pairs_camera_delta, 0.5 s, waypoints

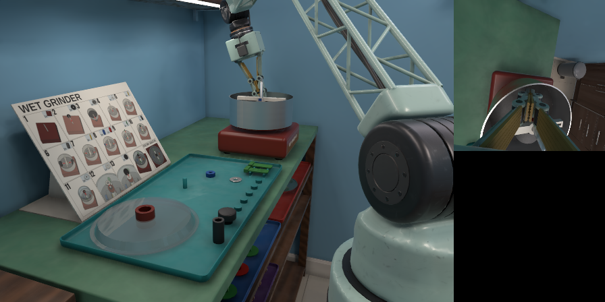R 133 -203 1368, 31 93 18, 88 -21 -42, 0. Base. Camera 408, 0 -95 -31

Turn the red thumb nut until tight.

position x=-6 y=-3 z=+2 rotation rx=+0.2 ry=+0.0 rz=+0.0
